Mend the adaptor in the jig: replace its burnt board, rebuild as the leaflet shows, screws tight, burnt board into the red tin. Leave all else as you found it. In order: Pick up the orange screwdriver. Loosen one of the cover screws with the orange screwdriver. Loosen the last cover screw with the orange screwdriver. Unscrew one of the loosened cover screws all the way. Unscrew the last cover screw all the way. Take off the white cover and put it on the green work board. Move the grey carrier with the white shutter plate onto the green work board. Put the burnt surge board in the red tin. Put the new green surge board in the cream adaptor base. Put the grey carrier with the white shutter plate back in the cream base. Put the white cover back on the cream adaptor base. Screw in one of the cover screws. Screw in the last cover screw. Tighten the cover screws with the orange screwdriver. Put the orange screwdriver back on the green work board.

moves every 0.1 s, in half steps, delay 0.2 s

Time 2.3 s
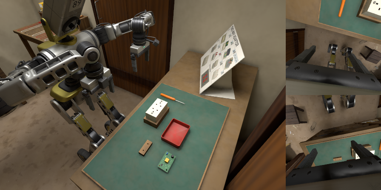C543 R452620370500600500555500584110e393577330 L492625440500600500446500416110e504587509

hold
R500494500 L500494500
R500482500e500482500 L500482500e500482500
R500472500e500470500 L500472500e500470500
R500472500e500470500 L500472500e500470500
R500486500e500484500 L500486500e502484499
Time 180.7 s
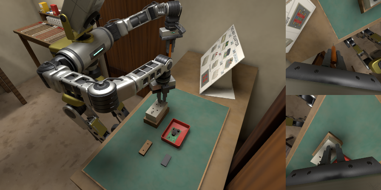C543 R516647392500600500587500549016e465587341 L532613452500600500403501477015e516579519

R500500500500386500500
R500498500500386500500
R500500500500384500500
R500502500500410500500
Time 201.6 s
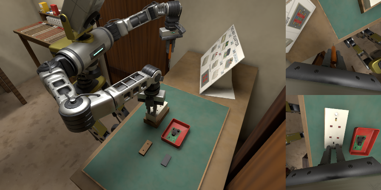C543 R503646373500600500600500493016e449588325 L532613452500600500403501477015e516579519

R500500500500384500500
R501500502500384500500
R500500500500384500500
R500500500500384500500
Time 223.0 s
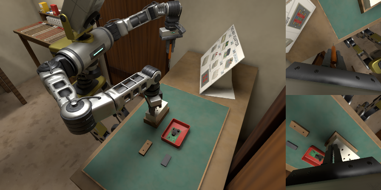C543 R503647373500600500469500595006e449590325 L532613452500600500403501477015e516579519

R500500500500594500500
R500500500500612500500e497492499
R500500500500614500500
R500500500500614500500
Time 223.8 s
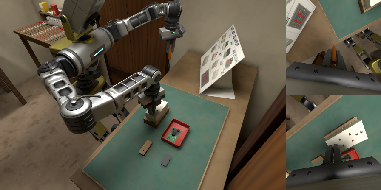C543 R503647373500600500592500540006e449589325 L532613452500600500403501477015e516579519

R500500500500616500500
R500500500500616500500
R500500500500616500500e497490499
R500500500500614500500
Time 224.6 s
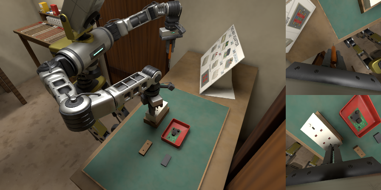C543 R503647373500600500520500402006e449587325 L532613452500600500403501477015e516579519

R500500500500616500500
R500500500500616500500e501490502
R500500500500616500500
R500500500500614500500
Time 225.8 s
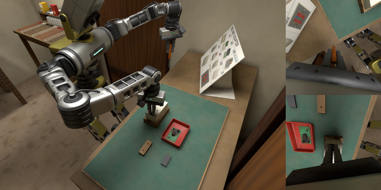C543 R503647373500600500404500529006e449584325 L532613452500600500403501477015e516579519

hold
hold
hold
R500500500500492500500
R500500500500450500500
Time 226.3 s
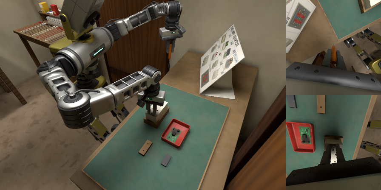C543 R503647373500600500404500529016e449584325 L532613452500600500403501477015e516579519

R500500500500406500500
R500500500500388500500
R500500500500386500500
R500500500500384500500
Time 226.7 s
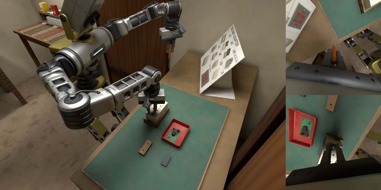C543 R503647373500600500402500481016e449586325 L532613452500600500403501477015e516579519

R500500500500384500500e500500500
R500500500500384500500
R500500500500384500500
R500502500500386500500
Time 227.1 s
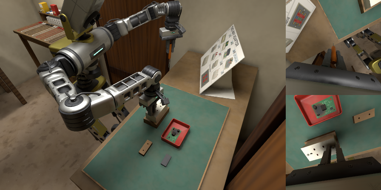C543 R503647373500600500452500412016e449586325 L532613452500600500403501477015e516579519

R500500500499386498500
R500500500499384498500
R500500500500384500500e500502500
R500500500501384502500
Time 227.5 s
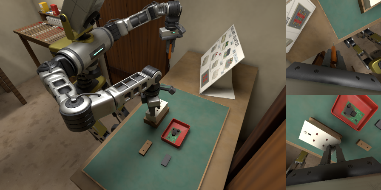C543 R503647373500600500538500407016e449588325 L532613452500600500403501477015e516579519

R500500500500384500500
R498500501500384500500
R500500500500384500500e500498500
R500500500500384500500
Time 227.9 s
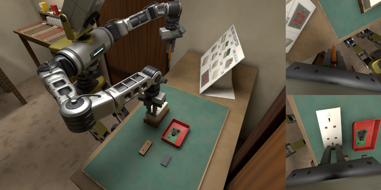C543 R503648373500600500596500471016e449589325 L532613452500600500403501477015e516579519

R500500500500386500500
R500500500500386500500
R500500500500384500500
R500500500500384500500
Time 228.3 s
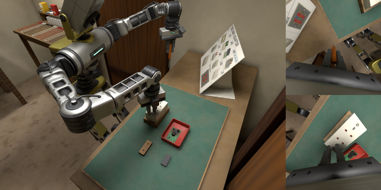C543 R503647373500600500583500556016e449589325 L532613452500600500403501477015e516579519

R500500500500384500500
R500500500500384500500e500498500
R500500500500394500500
R500500500500434500500
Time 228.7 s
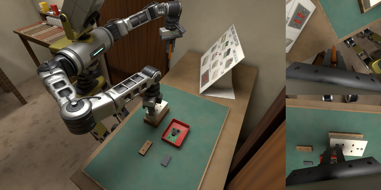C543 R503647373500600500509500600016e449590325 L532613452500600500403501477015e516579519

hold
hold
R500498500500500500500
hold
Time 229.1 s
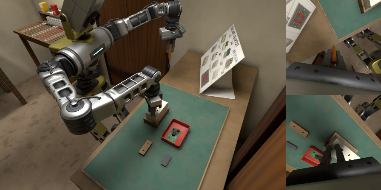C543 R503648373500600500469500595016e449590325 L532613452500600500403501477015e516579519

hold
R500500500500500500484
hold
hold
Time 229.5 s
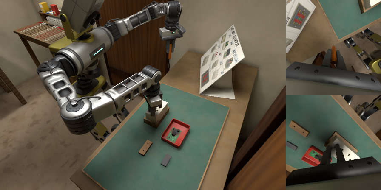C543 R503647373500600500469500595014e449590325 L532613452500600500403501477015e516579519

hold
R500500500500508500500
R500500500500550500500
R500500500500594500500
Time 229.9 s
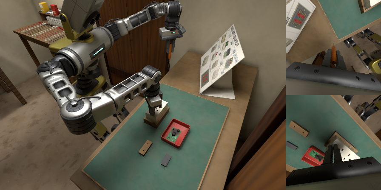C543 R503647373500600500471500596006e449590325 L532613452500600500403501477015e516579519

R500500500500612500500
R500500500500614500500e501490502
R500500500500614500500
R500502500500616500500
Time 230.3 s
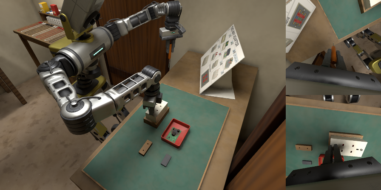C543 R503647373500600500548500588006e449589325 L532613452500600500403501477015e516579519

R500502500500616500500
R500500500500616500500
R499500498500616500500
R499500498500616500500
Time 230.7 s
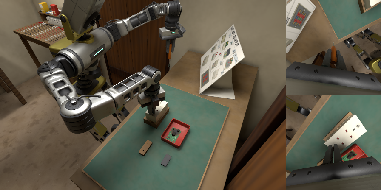C543 R503647373500600500598500519006e449589325 L532613452501600500403501477015e516579519

R500502500500616500500e500494500
R500502500500614500500
R500500500500614500500
R500500500500616500500
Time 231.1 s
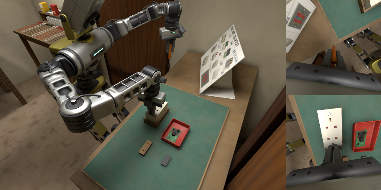C543 R503647373500600500577500436006e449588325 L532613452500600500403501477015e516579519

R500500500500616500500e497492499
R500500500500616500500
R500502500500616500500
R500502500500616500500
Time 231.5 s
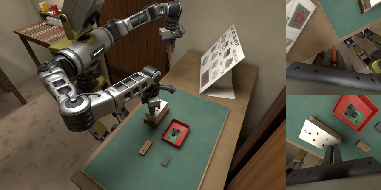C543 R503647373500600500498500400006e449587325 L532613452500600500403501477015e516579519

R500500500500614500500e501490502
R500500500500614500500
R500502500500616500500
R500502500500616500500
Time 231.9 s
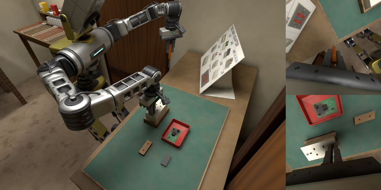C543 R503648373500600500422500438006e449586325 L532613452500600500403501477015e516579519

R500500500500616500500
R500500500500608500500
R500500500500566500500
R500500500500522500500
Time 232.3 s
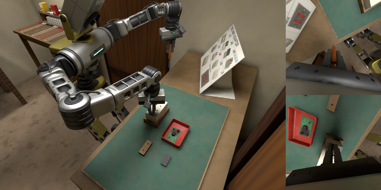C543 R503648373500600500402500519006e449585325 L532613452500600500403501477015e516579519

hold
hold
R500500500500500500534
hold
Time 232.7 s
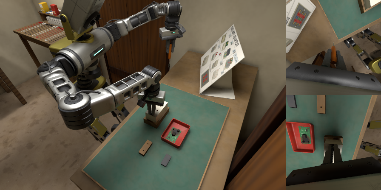C543 R503648373500600500404500529006e449585325 L532613452500600500403501477015e516579519

hold
hold
R500492500
R500476500
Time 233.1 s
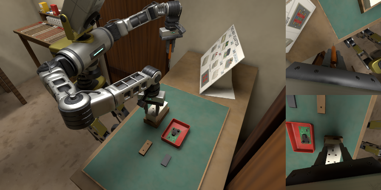C543 R503648373500600500404500529040e449585325 L532613452500600500403501477015e516579519

R499466485500488500500
R494468460500466500500
R490474438500446500500e458492473 L496500489500498500500
R490480425500436500500e454494472 L491500469500494500500
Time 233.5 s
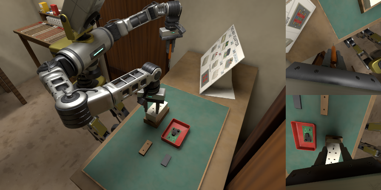C543 R502641369500600500401500517040e446583324 L532613452500600500403500477015e516579519

R490486421500432500500e454500474 L485502446500490500500
R490488421500432500500 L480502422500486500500
R490486421500430500500 L475500407500482500500
R488486419500430500500 L472502399500480500500
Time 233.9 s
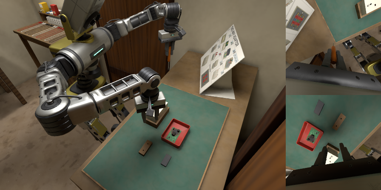C543 R500638352500600500406500467040e436583318 L529613441500600501405501470015e519577510

R488488421500432500500 L473502397498480501500e513480408
R488488421498432501500 L474502399498480501500e506480404
R490486421498430501500 L472500399499480498500e499484404
R490486421500430500500 L472500399499482498500e492488403
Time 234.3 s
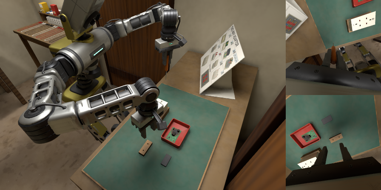C543 R497635334500600500435500424040e428584314 L523613418500600501411500455015e522573489

R489486423500432500500 L475502401497482499500e487492405
R491486427499436498500 L476506404498482501500e481494411
R493488439499446498500 L480514428498486501500
R494492455500460500500 L490528465
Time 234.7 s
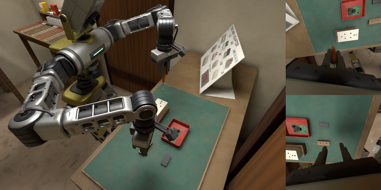C543 R495632317500600500481500402040e423584313 L517614396500600501418500443015e520571467

R497496475498476501500 L499528492
R499498492498490501500 L503514501
hold
hold
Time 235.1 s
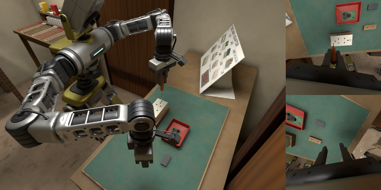C543 R494630310500600500502500400040e423584313 L516619392500600500420500440015e519573463

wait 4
L499508498502498499500
L499518498
L500518500
L501510502
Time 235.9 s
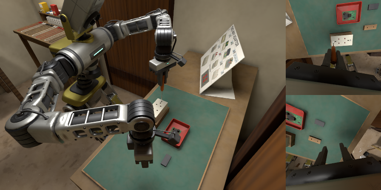C543 R494630310500600500501500400040e423584313 L516620392500600501420501440015e519574463

R500500500 L500504500
L500506500500500500500
hold
hold
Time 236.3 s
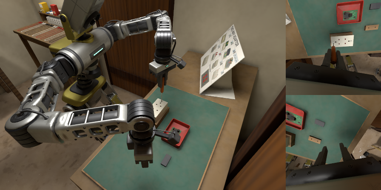C543 R494630310500600500501500400040e423584313 L516621392500600500420501440015e519574463

L500504500500534500500
L500504500500566500500
L499504498500578500500
L499504498501568502500e501504502
L500504500501506502500
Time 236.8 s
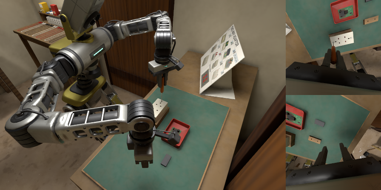C543 R494630310500600500501500400040e423584313 L516621392501600500405501468015e520576463

L502502499500452500500
L502500499500490500500
L502500499500544500500
L503500501499508498500
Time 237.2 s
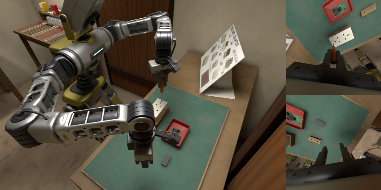C543 R494630310500600500501500400040e423584313 L516622392500600501405500470015e520576463

L503500501499456498500e499490503
L503500501500492500500
L503500501500544500500
L503500501500508500500
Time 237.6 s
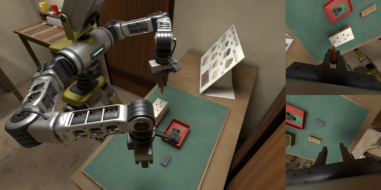C543 R494630310500600500501500400040e423584313 L516622392500600500405500470015e520576463

L503500501499456498500
L502500499501492497500
L504500499501548497500e499500496
L502502499499528498500
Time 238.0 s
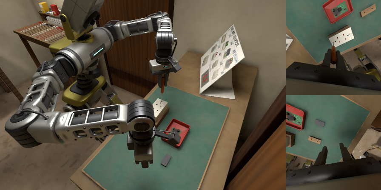C543 R494630310500600500501500400040e423584313 L516622392500600500405500470015e520577463

L500502500499482498500
L500502500501478497500
hold
L502502499500498500500
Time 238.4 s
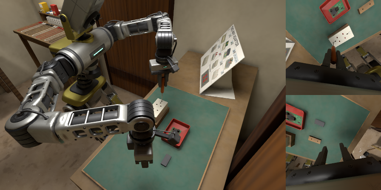C543 R494630310500600500501500400040e423584313 L516622392500600500402500479015e520576463

hold
L500502500499502498500
L500506500499514498500
L500510500500526500500
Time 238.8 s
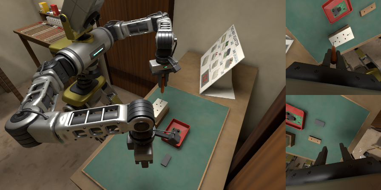C543 R494630310500600500501500400040e423584313 L516622392500600500403500478015e520576463

L500510500500532500500
L500510500500534500500
L500510500502536499500e500502500
L500510500502536499500
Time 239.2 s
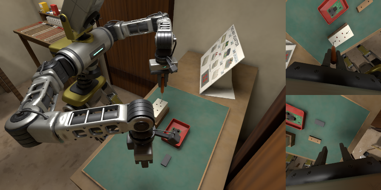C543 R494630310500600500501500400040e423584313 L516622392500600500400500497015e520577463

L500510500500536500500
L500510500500534500500
L500510500502522499500
hold
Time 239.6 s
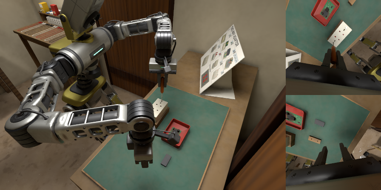C543 R494630310500600500501500400040e423584313 L516622392500600499402500522016e520578463

hold
L500510500500492500500
L500510500500482500500
L502510499502478499500
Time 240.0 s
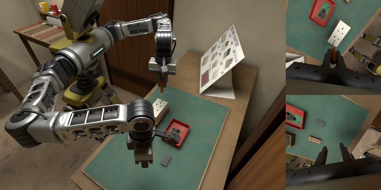C543 R494630310500600500501500400040e423584313 L516622392500600500404501526015e520578463

L502510499502480499500
L501508502500488500500
L501504502
L500496500
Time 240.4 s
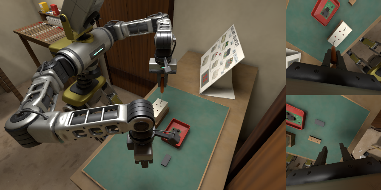C543 R494630310500600500501500400040e423584313 L516622392501600500401501512015e520578463

L498484494502496499500
L482480473500476500500e485478471
L463484450500454500500
L453492434500442500500
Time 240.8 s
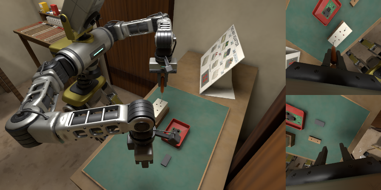C543 R494630310500600500501500400040e423584313 L516620391500600500400500508015e519575460

L451498430500440500500
L460500442500450500500
L473500461497466499500
L487500481497482499500
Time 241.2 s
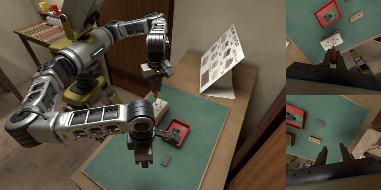C543 R494630310500600500501500400040e423584313 L505618377500600501406501466015e511573446

hold
hold
hold
hold
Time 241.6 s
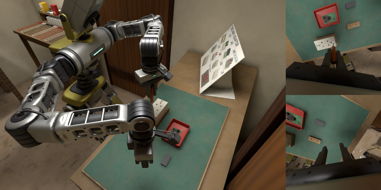C543 R494630310500600500501500400040e423584313 L503618373501600500411501455015e510573444

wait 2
L500508500501500502500
L498518501
L498518501
L500510500
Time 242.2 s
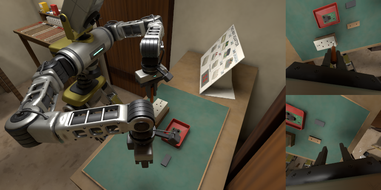C543 R494630310500600500501500400040e423584313 L503620373500600500411500455015e510574444

L500506500
hold
hold
L500504500500534500500e500500500
L500504500500568500500
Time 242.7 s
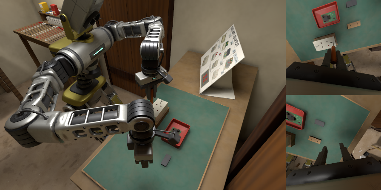C543 R494630310500600500501500400040e423584313 L503621373500600500411500455015e510575444

L500504500500578500500
L500504500500566500500
L500504500500506500500e500498500
L500504500500454500500e498492501
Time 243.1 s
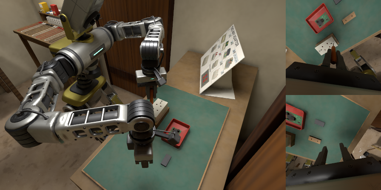C543 R494630310500600500501500400040e423584313 L503621373500600500400500499015e511576444

L502504499500492500500
L502504499500544500500
L502504499500508500500
L502504499500456500500
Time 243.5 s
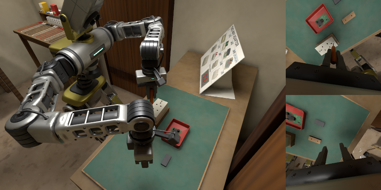C543 R494630310500600500501500400040e423584313 L503621373500600500400500498015e511576444

L503504501500492500500e500496500
L503504501500544500500e500496500
L503504501502508499500
L503504501501456497500
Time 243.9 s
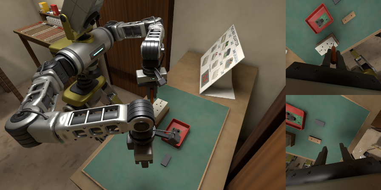C543 R494630310500600500501500400040e423584313 L503621373499600500400499498015e511575444

L502502499499492498500
L504500499500548500500
L502502499500528500500
L500502500499484498500
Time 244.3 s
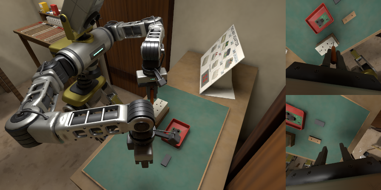C543 R494630310500600500501500400040e423584313 L503622373499600500400499498015e511576444

L500502500499478498500
hold
hold
L500506500500512500500
